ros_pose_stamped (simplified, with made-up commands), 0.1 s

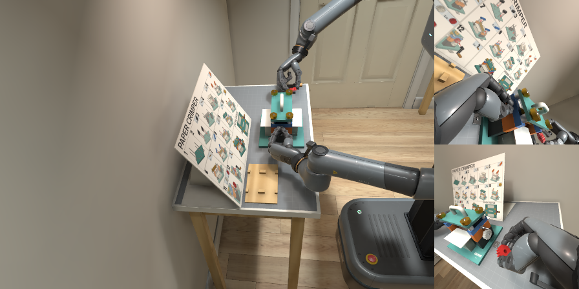R 473 -288 877, -16 70 -70, 99 11 -11, 22, tips 16 25 124, 25 64 125, 6 64 124, -14 42 57. L 526 -17 887, -6 -100 0, -98 6 17, 0, tips 17 -40 123, 24 -52 125, 6 -50 124, -13 -41 61. Base. Camera 565 773 1609, 17 -70 -69, -99 -10 -14
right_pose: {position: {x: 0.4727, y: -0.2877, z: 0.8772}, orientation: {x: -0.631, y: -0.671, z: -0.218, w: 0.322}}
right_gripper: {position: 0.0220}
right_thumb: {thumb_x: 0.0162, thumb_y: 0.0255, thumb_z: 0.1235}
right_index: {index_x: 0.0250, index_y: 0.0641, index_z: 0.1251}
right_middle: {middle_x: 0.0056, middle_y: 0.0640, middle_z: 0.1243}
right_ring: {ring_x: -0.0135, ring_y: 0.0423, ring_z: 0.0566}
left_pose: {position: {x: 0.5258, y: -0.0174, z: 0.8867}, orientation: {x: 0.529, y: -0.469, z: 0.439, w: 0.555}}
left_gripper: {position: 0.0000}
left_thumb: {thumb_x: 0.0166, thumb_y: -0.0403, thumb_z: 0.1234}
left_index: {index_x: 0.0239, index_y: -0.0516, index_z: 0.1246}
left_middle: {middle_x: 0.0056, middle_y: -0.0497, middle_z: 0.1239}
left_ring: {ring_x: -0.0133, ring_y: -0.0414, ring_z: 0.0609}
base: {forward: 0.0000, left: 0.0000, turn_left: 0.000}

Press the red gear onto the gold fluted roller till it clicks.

right_pose: {position: {x: 0.4875, y: -0.2821, z: 0.8824}, orientation: {x: -0.626, y: -0.607, z: -0.289, w: 0.394}}
right_gripper: {position: 0.0076}
right_thumb: {thumb_x: 0.0183, thumb_y: 0.0418, thumb_z: 0.1195}
right_index: {index_x: 0.0240, index_y: 0.0541, index_z: 0.1221}
right_middle: {middle_x: 0.0056, middle_y: 0.0587, middle_z: 0.1223}
right_ring: {ring_x: -0.0134, ring_y: 0.0424, ring_z: 0.0565}
left_pose: {position: {x: 0.5262, y: -0.0172, z: 0.8863}, orientation: {x: 0.529, y: -0.469, z: 0.439, w: 0.555}}
left_thumb: {thumb_x: 0.0173, thumb_y: -0.0430, thumb_z: 0.1227}
left_index: {index_x: 0.0239, index_y: -0.0487, index_z: 0.1239}
left_middle: {middle_x: 0.0056, middle_y: -0.0489, middle_z: 0.1234}
left_ring: {ring_x: -0.0132, ring_y: -0.0415, ring_z: 0.0609}
